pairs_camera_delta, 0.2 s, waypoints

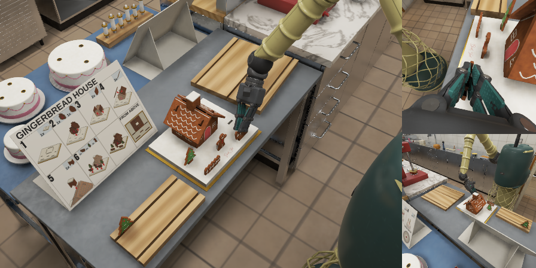R 143 -27 1360, -26 95 20, -76 -32 56, 7. Camera 1082, -1 -65 -76

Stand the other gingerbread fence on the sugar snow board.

position x=+8 y=+10 z=+2 rotation rx=+7.2 ry=-6.4 rz=+5.4 grip=+1
